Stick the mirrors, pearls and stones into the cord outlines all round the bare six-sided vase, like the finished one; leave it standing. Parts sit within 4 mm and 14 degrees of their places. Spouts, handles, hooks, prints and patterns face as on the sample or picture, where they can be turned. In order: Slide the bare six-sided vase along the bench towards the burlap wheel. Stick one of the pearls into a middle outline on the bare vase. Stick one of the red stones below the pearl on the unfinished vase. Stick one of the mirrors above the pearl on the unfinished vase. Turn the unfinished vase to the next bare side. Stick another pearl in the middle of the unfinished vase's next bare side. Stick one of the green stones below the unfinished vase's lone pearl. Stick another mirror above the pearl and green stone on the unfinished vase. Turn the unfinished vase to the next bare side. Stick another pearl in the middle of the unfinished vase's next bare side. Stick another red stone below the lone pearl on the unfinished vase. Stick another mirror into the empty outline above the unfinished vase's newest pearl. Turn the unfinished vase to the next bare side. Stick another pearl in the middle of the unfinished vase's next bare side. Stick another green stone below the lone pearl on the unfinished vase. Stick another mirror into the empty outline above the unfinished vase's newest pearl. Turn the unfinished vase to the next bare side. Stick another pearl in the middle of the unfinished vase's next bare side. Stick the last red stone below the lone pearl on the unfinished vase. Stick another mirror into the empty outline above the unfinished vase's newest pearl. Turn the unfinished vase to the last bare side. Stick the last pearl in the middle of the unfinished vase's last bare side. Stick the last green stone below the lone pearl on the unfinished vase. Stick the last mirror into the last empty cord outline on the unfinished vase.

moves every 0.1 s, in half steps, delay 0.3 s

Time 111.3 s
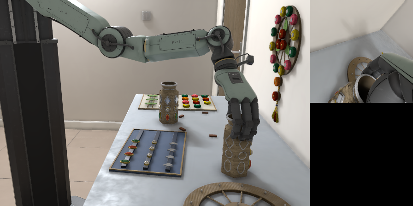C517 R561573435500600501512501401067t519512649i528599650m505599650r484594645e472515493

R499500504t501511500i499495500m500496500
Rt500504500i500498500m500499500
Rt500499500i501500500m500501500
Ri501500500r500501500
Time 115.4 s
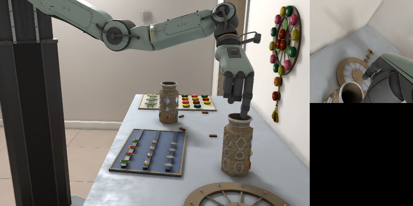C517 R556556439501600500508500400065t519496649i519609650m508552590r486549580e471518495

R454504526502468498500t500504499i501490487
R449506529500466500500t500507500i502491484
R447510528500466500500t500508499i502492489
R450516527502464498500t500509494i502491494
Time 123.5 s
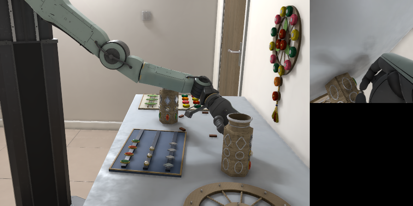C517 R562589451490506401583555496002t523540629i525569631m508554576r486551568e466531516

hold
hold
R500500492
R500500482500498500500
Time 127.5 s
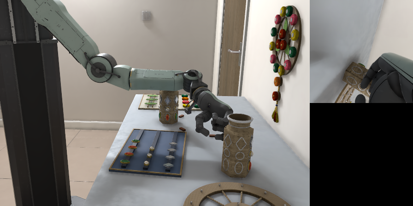C517 R544587453464541416593514467006t522538629i524574631m508552590r487548579e451546517

R452502507511522476500
R454502507511524476500
R456502507513524476500
R458504506513522476500
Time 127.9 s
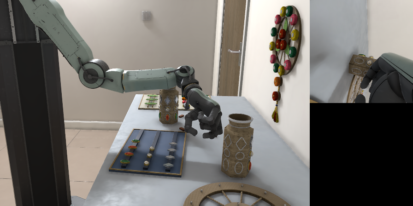C517 R532588456461558429587498450006t522538629i524574631m508552590r487548579e443552518

R460504504513522476500
R460504504513524474500
R458504506513524474500
R458504506513522476500
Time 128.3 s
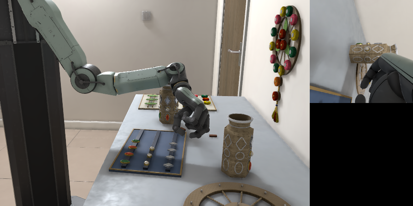C517 R524589458462571441577489438006t522538629i524574631m508552590r487548579e435557518

R458504504513522476500
R458504504513524474500
R458504506513524474500
R458504506513522476500
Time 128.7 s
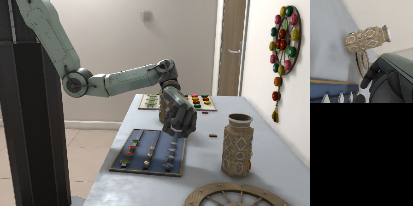C517 R516591460469584455563482424006t522538629i524574631m508552590r487548579e427560518

R456506506513522476500
R456506506513524474500
R458506504513524474500
R458506504513522476500
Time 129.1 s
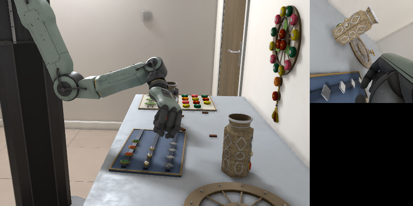C517 R507592462480593469544480413006t522538629i524574631m508552590r487548579e418564518

R456506506513522476500
R456506507513524474500
R456506507513522474500
R456508506513522476500
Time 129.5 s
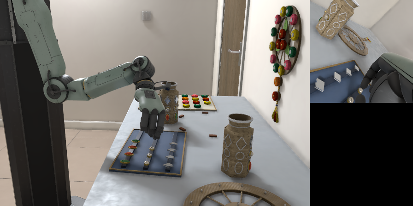C517 R498594463495598481524482405006t522538629i524574631m508552590r487548579e408567519

R456508506513522476500
R456508506513522474500
R456508507513522474500
R458506508513522476500
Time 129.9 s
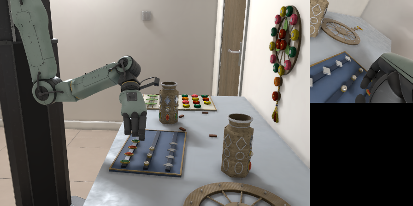C517 R489595465512599490504490401006t522538629i524574631m508552590r487548579e396568521

R464506507510520480500
R477504504507512487500
hold
hold
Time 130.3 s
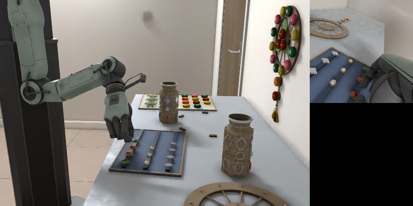C517 R480597467530595496487500401006t522538629i524574631m508552590r487548579e385569524

hold
hold
R511506494
R523512488
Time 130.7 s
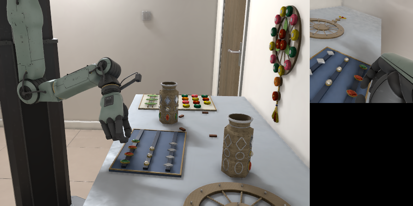C517 R479597467531595497485501401006t522538629i524574631m508552590r487548579e383569525

R525518489
R520522492
R509522496
R502516498
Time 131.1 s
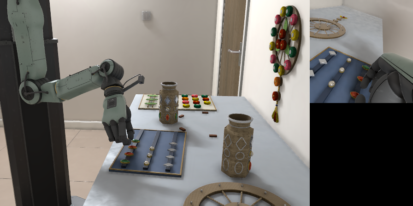C517 R483599466531595497486501401006t522538629i524574631m508552590r487548579e387569524

R500508500
hold
hold
Rt500502500i500498500
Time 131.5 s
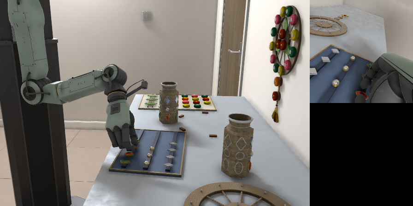C517 R485603465531595497486501401006t522538629i524574631m508552590r487548579e387569523

Rt500505500i501494500
hold
Rt500501500i501494500
Rt500499499i500497499
Rt500501498i500497498m500500499
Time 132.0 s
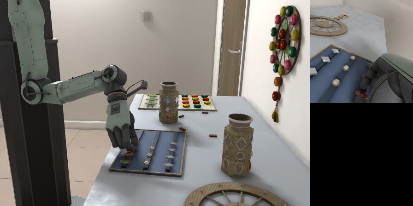C517 R485603465531595497486501401002t522540629i524570631m508552590r487548579e387569524

Rt501504498i501496497m500500497r500500497
Ri501497498m500499496r500500496
Rt500503499i500498498m500500496
Rm500500496r500500497
